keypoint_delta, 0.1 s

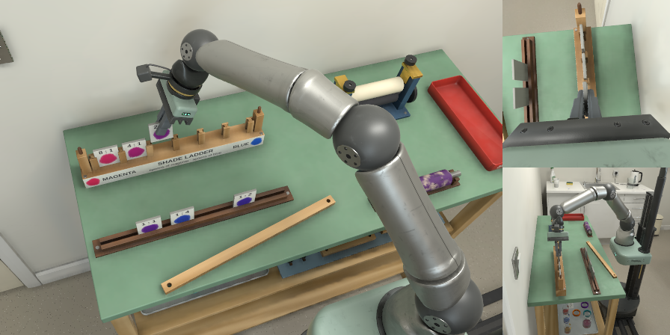R -122 812 629, -38 91 -14, -36 0 93, 5. Base. Camera 940, 8 83 55, 100 -10 0

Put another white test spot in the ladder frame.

R500510500499500504502500495 B500500500
